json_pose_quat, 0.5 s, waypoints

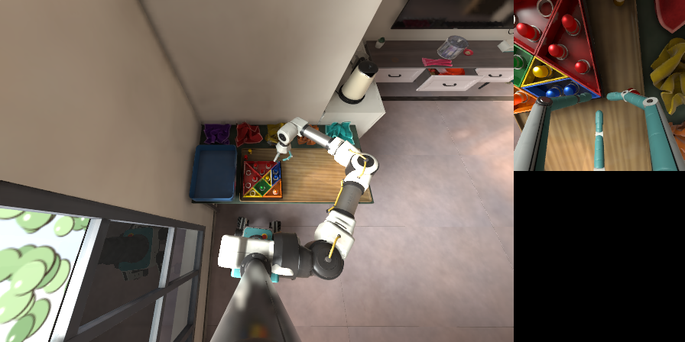R 568 -93 810, -1 0 -100, 82 -58 -1, 34, tips 0 -23 199, 20 12 199, -20 12 200. Base. Camera 78 0 1830, 36 4 -93, 11 -99 0
{"arm": {"position": [0.568, -0.093, 0.810], "rotation": [0.002, -0.889, -0.459, 0.007], "gripper": 0.034, "thumb": [0.000, -0.023, 0.199], "index": [0.020, 0.012, 0.199], "middle": [-0.020, 0.012, 0.200]}, "base": [0.000, 0.000, 0.000]}

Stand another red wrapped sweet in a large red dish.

{"arm": {"position": [0.653, -0.105, 0.787], "rotation": [0.001, -0.889, -0.459, 0.003], "thumb": [0.000, -0.024, 0.199]}}
